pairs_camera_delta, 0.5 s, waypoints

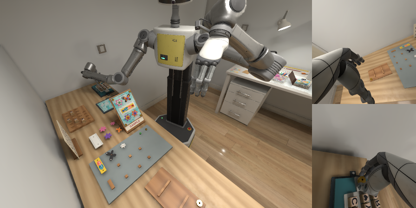R -614 -233 1382, 4 79 62, -12 -61 78, 17, tips 16 34 134, 26 67 135, 7 68 135, -11 45 61. L 158 -75 462, 4 78 63, 52 -55 65, 104, tips 9 10 133, 25 -112 135, 7 -113 135, -11 -113 131. Base. Camera 712, -4 -78 -63

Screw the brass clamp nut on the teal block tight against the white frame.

R: position x=-1 y=-1 z=+0 rotation rx=+3.4 ry=+48.4 rz=+38.3 grip=-3 thumb thumb_x=+0 thumb_y=+1 thumb_z=+0 middle middle_x=+0 middle_y=+0 middle_z=+0 ring ring_x=+0 ring_y=+1 ring_z=-1 | L: position x=-1 y=+0 z=+0 rotation rx=+0.1 ry=+0.0 rz=+0.0 | base forward=+0 left=+0 turn_left=+0.0
